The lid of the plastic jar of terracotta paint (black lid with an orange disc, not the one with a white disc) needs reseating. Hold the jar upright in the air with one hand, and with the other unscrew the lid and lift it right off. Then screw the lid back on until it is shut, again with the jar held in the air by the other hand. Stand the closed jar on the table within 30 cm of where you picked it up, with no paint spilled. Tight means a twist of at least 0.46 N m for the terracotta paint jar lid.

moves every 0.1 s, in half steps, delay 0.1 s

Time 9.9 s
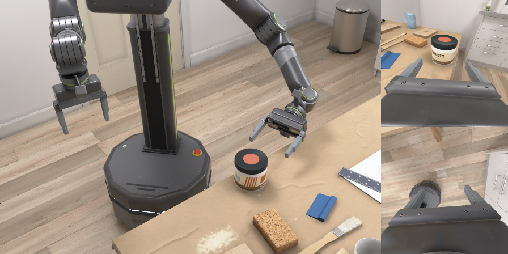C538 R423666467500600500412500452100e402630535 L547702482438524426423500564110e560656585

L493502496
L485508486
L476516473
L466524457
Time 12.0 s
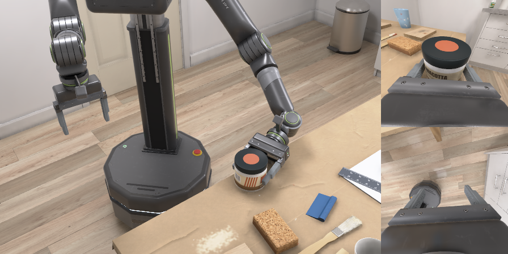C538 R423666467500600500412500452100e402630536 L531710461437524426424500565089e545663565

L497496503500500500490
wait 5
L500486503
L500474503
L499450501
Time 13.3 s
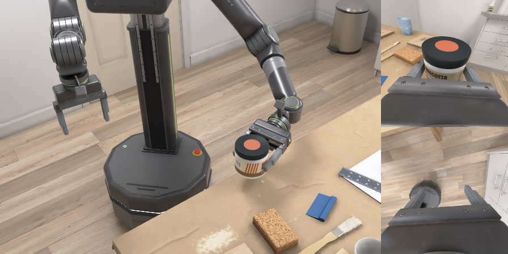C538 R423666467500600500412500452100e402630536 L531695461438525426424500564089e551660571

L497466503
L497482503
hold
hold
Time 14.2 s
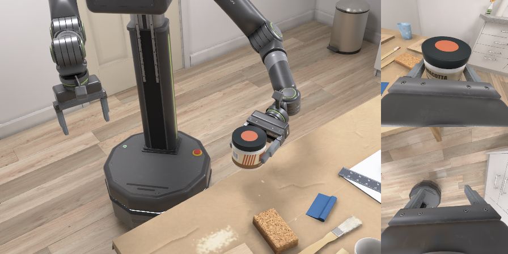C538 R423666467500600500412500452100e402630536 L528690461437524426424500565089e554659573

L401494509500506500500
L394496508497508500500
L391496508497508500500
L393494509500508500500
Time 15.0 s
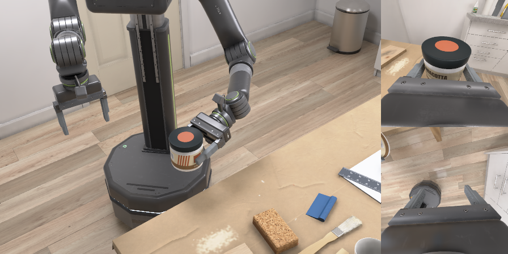C538 R423666467500600500412500452100e402630536 L484690463430525433431500573089e532674573

L393494509500508500500
L391494508500508500500
L393496509500508500500
L393496509499508501500
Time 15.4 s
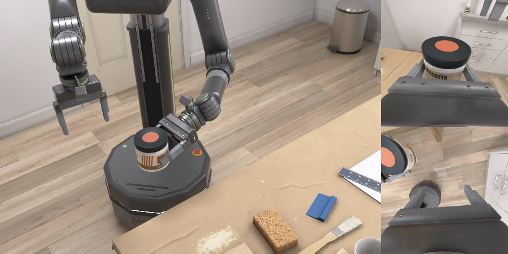C538 R423666467500600500412500452100e402630536 L460690464426525438436500577089e514679570

L393498509499508501500
L394496511500506500500
L401494509500506500500
L413494509500506500500
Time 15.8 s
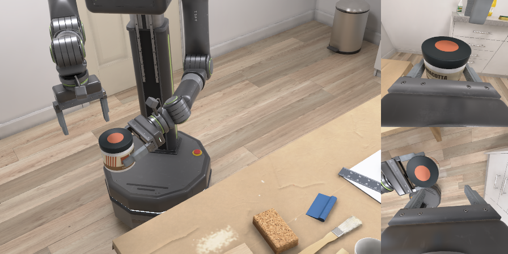C538 R423666467500600500412500452100e403630536 L439690464423524441440500580089e495681569

L437496506500506500500
L462496506
L485496505
hold
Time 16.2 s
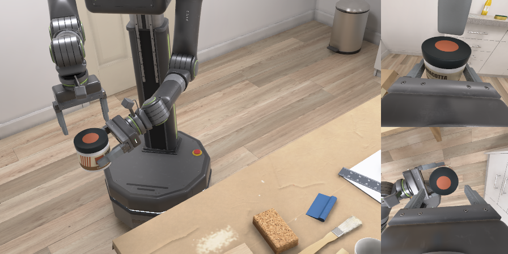C538 R423666467500600500412500452100e403630536 L422690465420525445443500582089e484679567

hold
L500496503
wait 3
L500498503
hold
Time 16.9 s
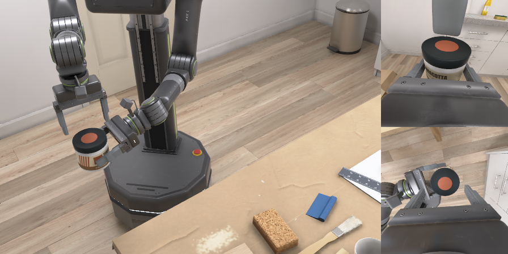C538 R423666467500600500412500452100e403630536 L421690465420525445443500582089e484679567

L500496503
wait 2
R497510503
R499526501
R499542501
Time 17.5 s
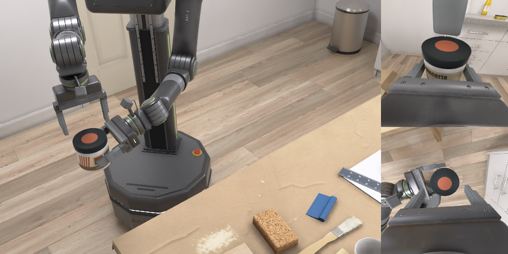C538 R423667467500600500412500452100e403630536 L421690465420525445443500582089e484679567

R499550501
R499542501
R499528504
R499512504
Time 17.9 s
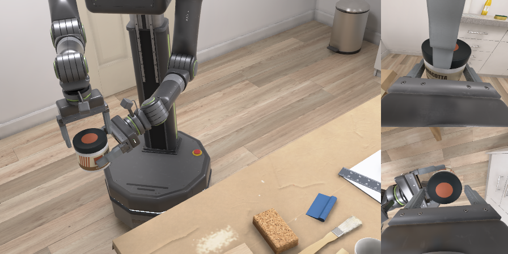C538 R423677466500600500412500452100e403632537 L421690465420525445443500582089e484679567

hold
R499496504
R499498504499500499460
R499498504500500500460
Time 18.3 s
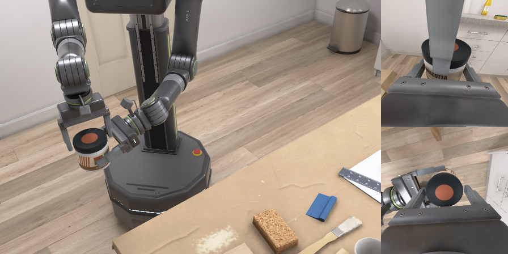C538 R423679466500600500412500452100e403633537 L421690465420525445443500582089e484679567

R499496504499500501460
R499496504
R497498506500500500460
R497498506500500500490
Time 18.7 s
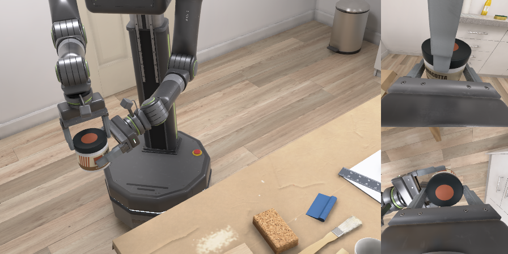C538 R423679466500600500412500452090e403633537 L421690465420524445443500582089e484679567

R499498504500500500490
R499498504500500500490
hold
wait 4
R497498506500480500500 L500496503499502501500
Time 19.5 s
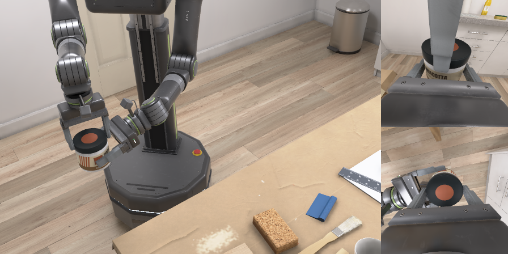C538 R423679466500600500412500452090e403633537 L421690465420525445443500582089e484679567

R497498506500456500500 L500496503499504501500
R497498506500424500500 L499496504500510500500
R497496506500398500500 L499496504500516500500
R497496506500388500500 L499496504499516501500
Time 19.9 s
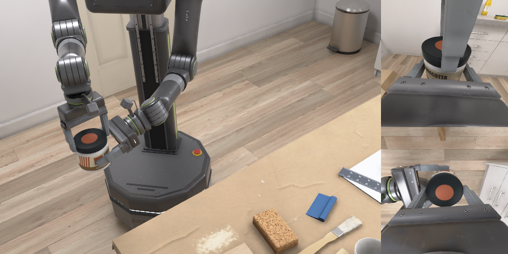C538 R423679466500600500429500429090e403633537 L421690465420524445444500583089e484679567

R499498504500390500500 L500496506500514500500
R497498506500394500500 L500496506500512500500
R496496504499394501500 L499494504499512501500
R496496504499392501500 L499494504499512501500
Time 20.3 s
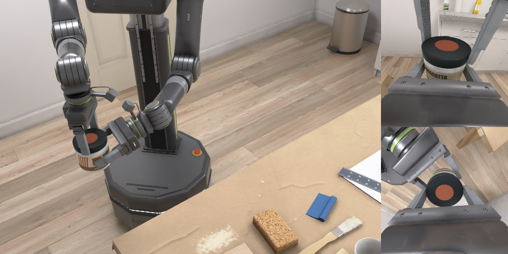C538 R423679467501600500505500400090e403633537 L421690465415525454453500588089e487678562

R497496503499392501500 L500494506500512500500
R497498503499394501500 L500496506500512500500
R497498503499394501500 L500496506499512501500
R497498503499392501500 L500496506500512500500
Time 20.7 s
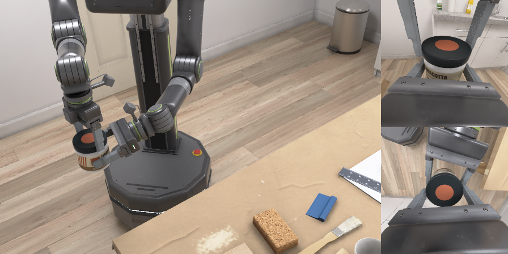C538 R423679467501600500569500427090e403633537 L421690466411524461459500591089e489676558

R497496503499392501500 L500494506500512500500
R497496503499392501500 L497494506499510499500
R497498503497394500500 L497496506499512499500
R497498503497394500500 L497496506500512500500
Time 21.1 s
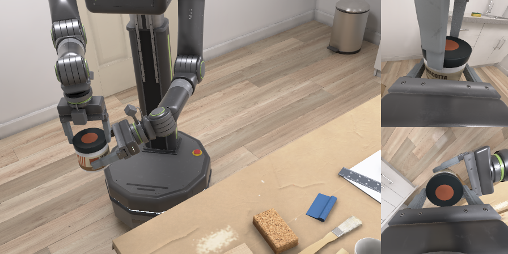C538 R423679467500600500599500510090e403633537 L421690466408524469468500595089e490675554

R497496503499392501500 L497496506500512500500
R500496503499392501500 L497496506500512500500
R500496503497392500500 L499496504500512500500
R500498503499392499500 L499496507500512500500
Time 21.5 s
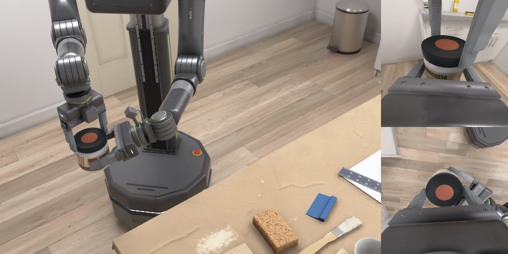C538 R423679467500600500569500573090e403633537 L421690466406524476475500597089e491672550

R499498504499394499500 L497496506500512500500
R499496504499394499500 L497496506500512500500
R499496504499392499500 L499496504500512500500
R500496503499392499500 L499496504500512500500
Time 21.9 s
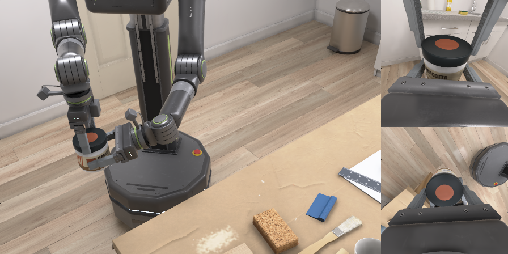C538 R423678467500600500495500600090e403633537 L421690466404524484484500599089e491670546

R500496506499392499500 L499496504500510500500
R500496506499392499500 L499496504500510500500
R500494506499396499500 L499496504500512500500
R499492504500408500500 L499496504500510500500
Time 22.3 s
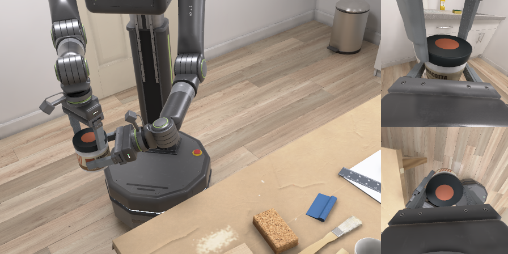C538 R423678466500600500417500556090e403633537 L421690466403524493493500600089e491667542

R499492504500420500500 L497496503500508500500
R499492507500442500500 L499498504500506500500
R499492507500462497500 L499498504500504500500
R497496506500480500500
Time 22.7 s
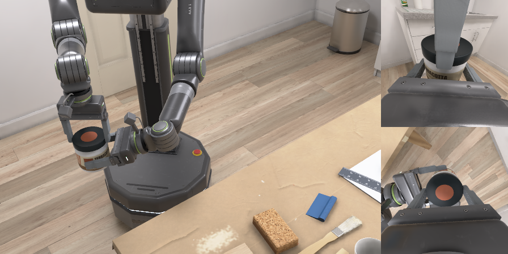C538 R423677466500600500400500500090e403633537 L421690467403524499500500600089e491664538

R496498504500494500500
R499498504
hold
hold
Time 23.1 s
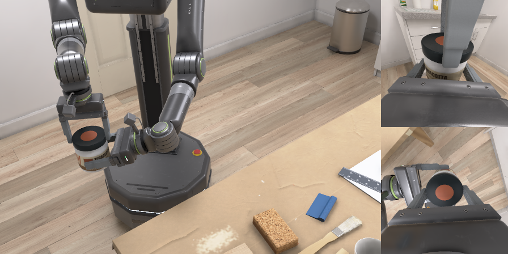C538 R423677466500600500400500491090e403633537 L421690467403524500500500600089e491664537

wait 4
R497488506
R497474506
R499458504
R499450504
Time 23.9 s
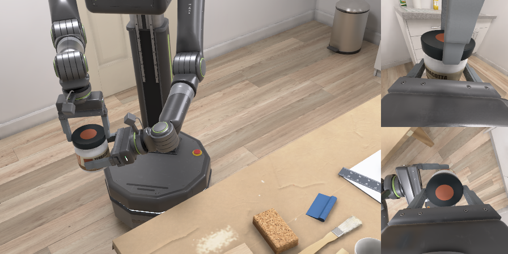C538 R423676467500600500400500492090e403632537 L421690467403524500500500600089e491664538

R497458506
R497470506
R499484504
hold
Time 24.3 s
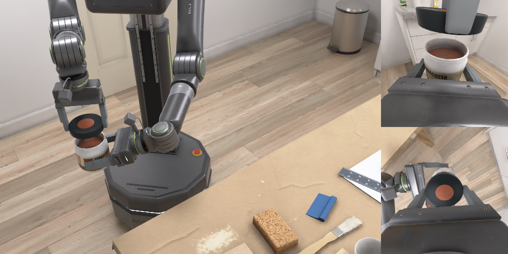C538 R423666467500600500400500492090e402630535 L421690467403524500500500600089e491664538

hold
R497506506
R496514504
R497526503
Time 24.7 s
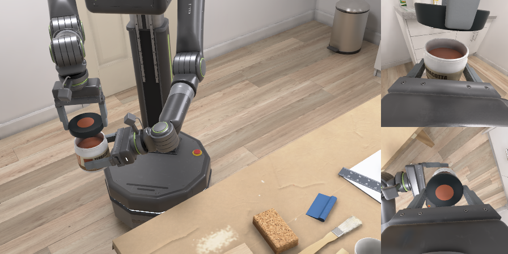C538 R423666467500600500400500492090e402630535 L421690467403524500500500600089e491664538

R499536501
R499532504
R499518504
R499506504
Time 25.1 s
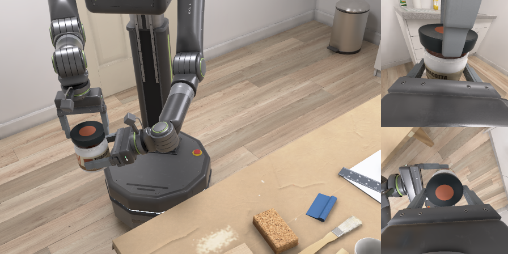C538 R423673466500600500400500492090e403631536 L421690467403524500500500600089e491664538

hold
hold
R497500506
R497504506
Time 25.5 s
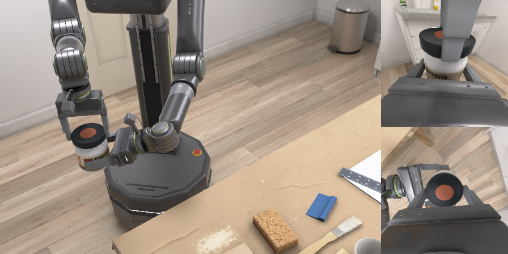C538 R423675466500600500400500492090e403632536 L421690467403524500500500600089e491664538

R497510506
R497514506
R499514504
R499510504
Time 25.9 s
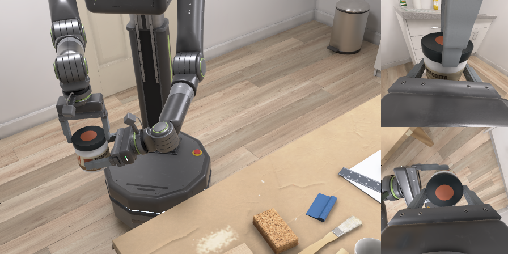C538 R423678466500600500400500492090e403632537 L421690467403524500500500600089e491664538

hold
hold
hold
R499500504500522500500 L499492504500498500500
R499500504500548500500 L499494504500494500500
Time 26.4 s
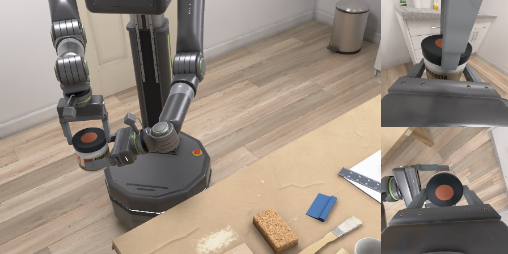C538 R423678466500600500400500494090e403633537 L421690467403524500500500600089e491664538

R497500506500576500500 L497494503500490500500
R497500506499596501500 L497494503499488501500
R499500504499606501500 L497494503499488501500
R499502504499608499500 L499494504500488500500
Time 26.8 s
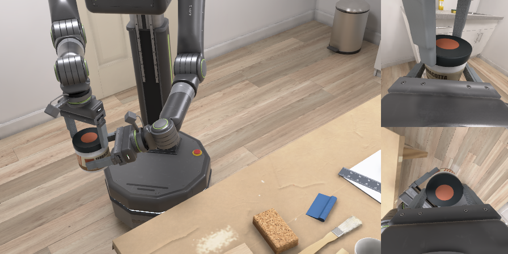C538 R423679466500600500415500552090e403633537 L421690466403524493493500600089e491666541

R499500504499608499500 L497494503500486500500
R497500503499606501500 L497494503500486500500
R500500503499606501500 L497494503500488500500
R500500503497608500500 L497494503500488500500
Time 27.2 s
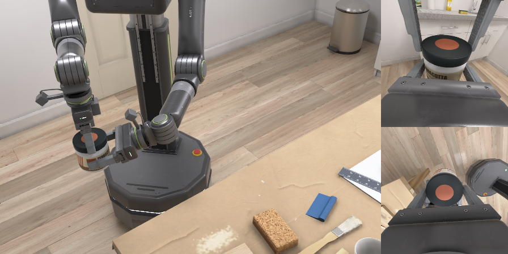C538 R423679466500600501479499598090e402633537 L421690466405525483483500598089e491670546

R500502503497608500500 L499494504499488501500
R499502501499608499500 L499494504499488501500
R499500501497608500500 L496492504499488501500
R497500503497606500500 L497492506499488501500
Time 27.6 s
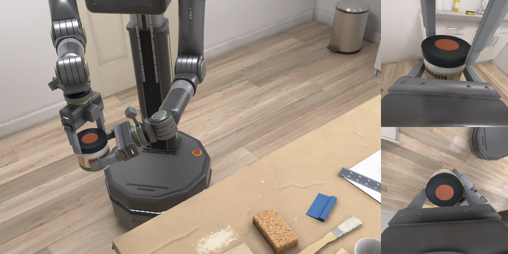C538 R423679467500600501548499588090e403632537 L421690466406525475474500597089e491673551

R497500503497606500500 L497492506499488501500
R497500500497608500500 L499492504499488501500
R497500500497608500500 L499494504497488500500
R497502500497608500500 L499494504497488500500
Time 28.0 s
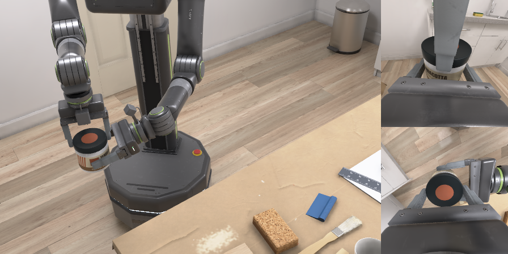C538 R423679467500600501597500525090e403633537 L421690466409525466465499594089e490675555

R497500500497608500500 L499494504497486500500
R496498502497608500500 L500492506499488501500
R496500502497606500500 L499494507499488501500
R496500502497606500500 L500494506497486500500
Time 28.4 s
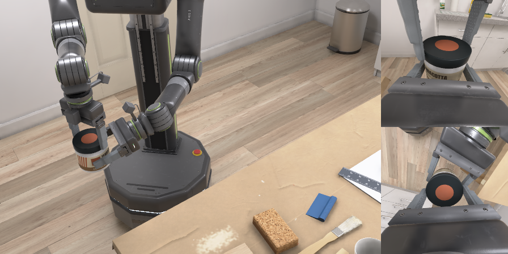C538 R423679467500600500579500439090e403633537 L421690465413525457455499589089e488677560

R497498500497608500500 L500494506497488500500
R497498500499608499500 L502494504499488501500
R497498500499608499500 L502494504499488501500
R496498502497606500500 L502494504499488501500
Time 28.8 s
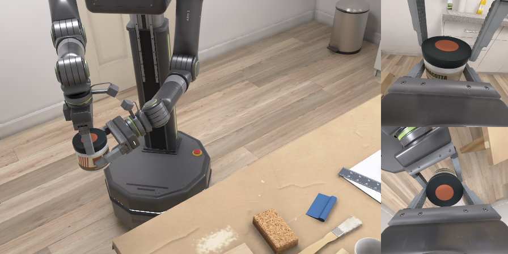C538 R423679467500600501510501401090e403633537 L421690465418525449447499585089e486678564

R496500502499596501500 L502494504497488503500
R496500502499584501500 L502494504499488501500
R496498502497568500500 L500494503497490500500
R496498502497554500500 L500494503497494500500
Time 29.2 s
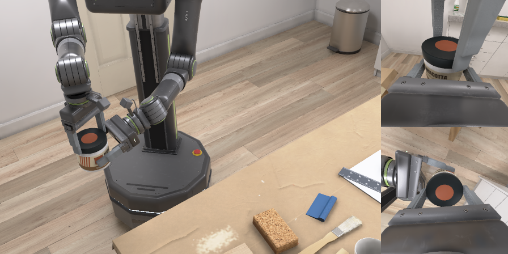C538 R423679467500600501446501416090e403632537 L421690465422525442440499580089e483679568

R497500503497542500500 L500496503499494501500
R499500501497530500500
R499498501497518500500 L502496504500492500500
hold
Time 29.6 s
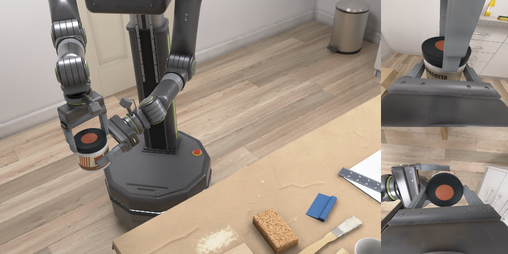C538 R423679467500600500427500431090e403633537 L421690465423524442440500580089e483680569

hold
hold
R499498504500500500500 L500496503499496501500
hold
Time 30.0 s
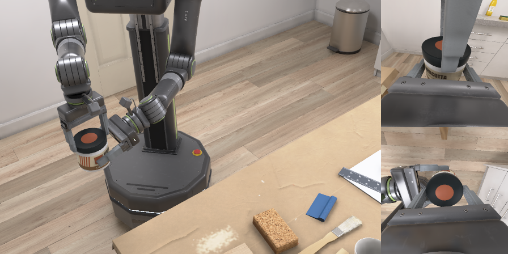C538 R423679467500600501427500432090e403633537 L421690465423525441439500579089e482680569

hold
hold
R499498504500502500510
hold
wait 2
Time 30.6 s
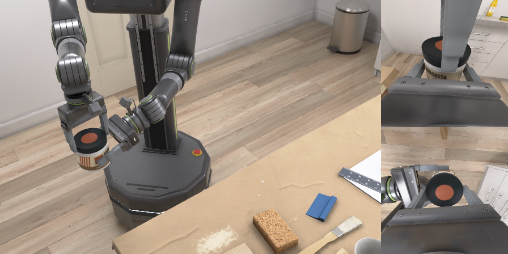C538 R423679467499600501427500432091e403632537 L421690466424525440438499579088e482680570

R497496506
hold
R499494504
R499488501499504499500
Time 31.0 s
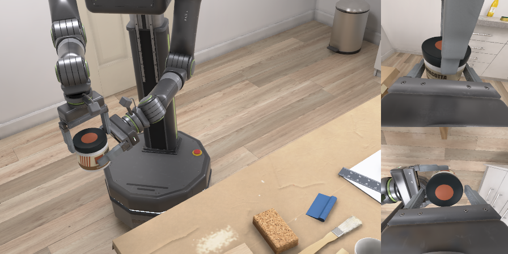C538 R423679467500600501427500432100e403633537 L421690466424524439437500578088e482680570

R499474501
R497458503
R499454504
R499462504
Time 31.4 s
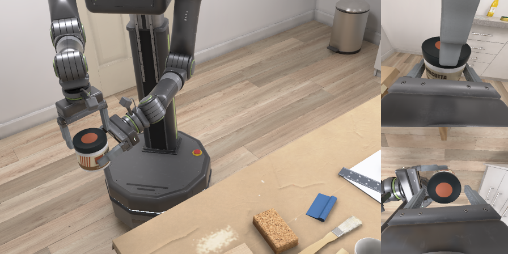C538 R423674466500600500425500433100e402631536 L421690465424524439437500578088e482680570

R497476506500502500500
R497488506
hold
hold
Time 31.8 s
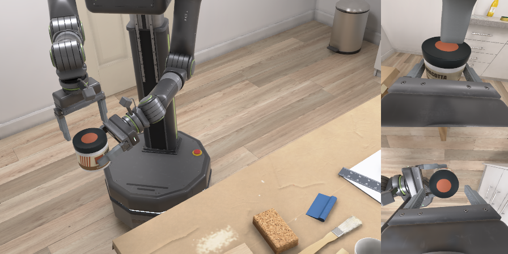C538 R423669466500600500425500434100e402630535 L421690466424524439437500578088e482680570

hold
hold
R502498504
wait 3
L511496502
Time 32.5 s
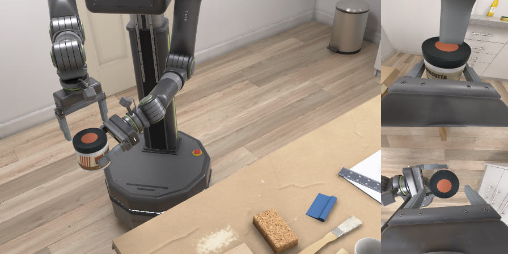C538 R423669466500600500425500434100e403629535 L421690465424524439437500578088e482680570

L528496502500498500500
L555496499
L578496499499496501500
L593496497497494500500
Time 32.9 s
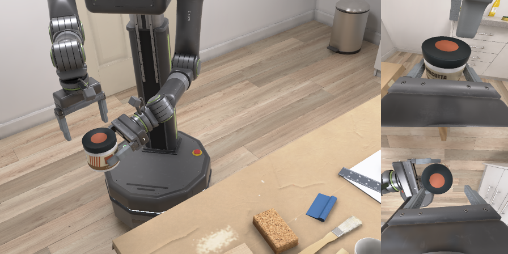C538 R423669466500600500425500434100e403629535 L428690465425525439437500577088e487681570

L602496496499494499500
L605496496500496500500
L605494496499496501500
L605496496500494500500
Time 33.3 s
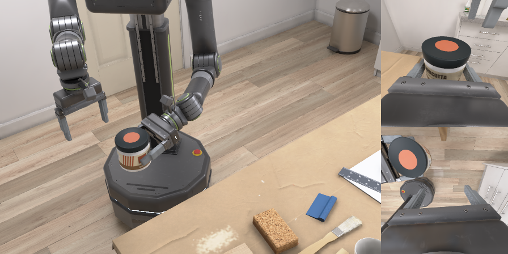C538 R423669466500600500425500434100e403629535 L453690464427524436434500575088e505681572

L603496495500494500500
L602496496499494501500
L603496498499494499500
L605496496499494499500
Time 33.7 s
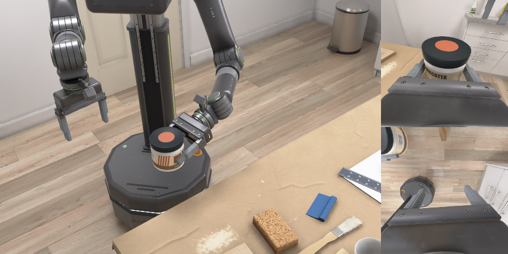C538 R423669466500600500425500434100e402630535 L477690463430524433430500572088e524677573

L605496496500494500500
L602496496500494500500
L602496496
L605496496499496501500
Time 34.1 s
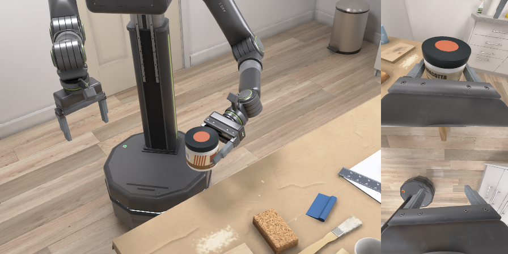C538 R423669466500600500425500434100e402630535 L500690462433525430428500569088e540670574

L605498496499494501500
L600508498500494500500
L590524497500494500500
L565550498
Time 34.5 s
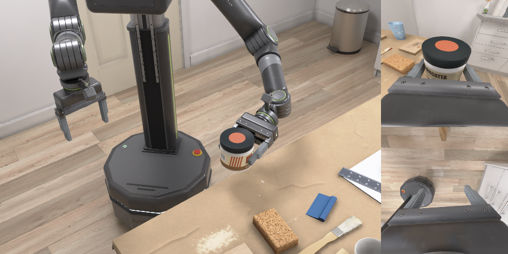C538 R423669466500600500425500434100e402630535 L523692462435525428425500566088e551662574

L537574499499496499500
L513570501
L500552503500498500500
L497530503
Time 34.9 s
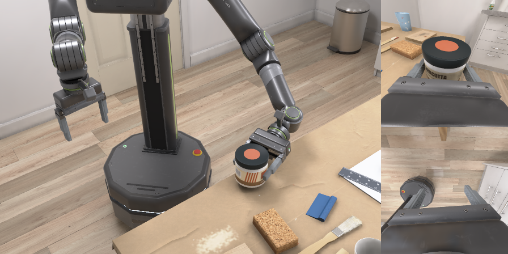C538 R423669466500600500425500434100e402630535 L531707461437524426424500565088e547663567

L496512504
hold
hold
L499500504
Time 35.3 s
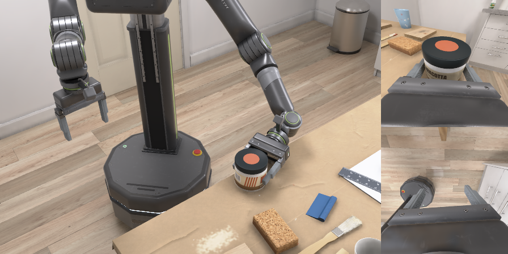C538 R423669466500600500425500434100e402630535 L531710461438524426423500564088e545663565

hold
L497496503500500500500
hold
hold
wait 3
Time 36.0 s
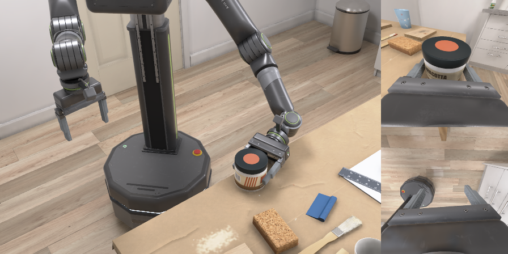C538 R423669466500600500425500434100e402630535 L531710461438524426423500564088e545663565

hold
hold
L497494503500500500521
L497496503
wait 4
